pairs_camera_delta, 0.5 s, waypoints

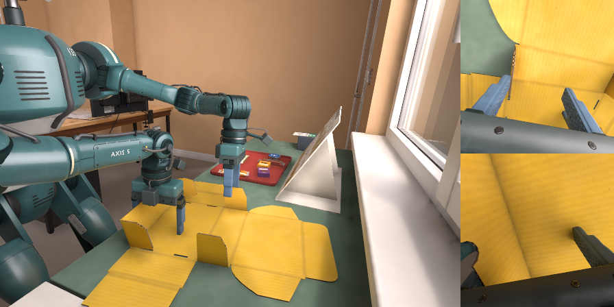R -175 176 635, -5 95 31, 97 11 -20, 99. L 4 89 683, -5 98 18, -23 17 -96, 75. Base. Camera 380, 3 -95 -30

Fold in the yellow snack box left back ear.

R: position x=-2 y=+15 z=+4 rotation rx=+0.7 ry=-1.5 rz=+3.1 grip=+1 | L: position x=-10 y=+67 z=-25 rotation rx=-14.1 ry=-1.1 rz=+3.4 grip=+1 | base forward=+0 left=+0 turn_left=+0.0
